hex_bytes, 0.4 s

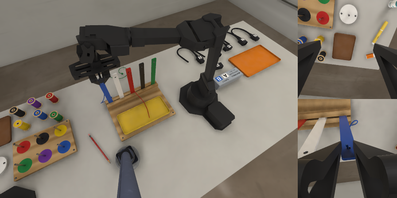R -182 418 316, -15 98 10, -88 -9 -47, 14. L -646 330 60, 0 100 -3, -83 -2 -56, 66. Camera 651, 0 87 50, 100 0 0

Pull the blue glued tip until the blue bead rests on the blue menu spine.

8007FB8247F57CD7F6CFA800800800800800800000
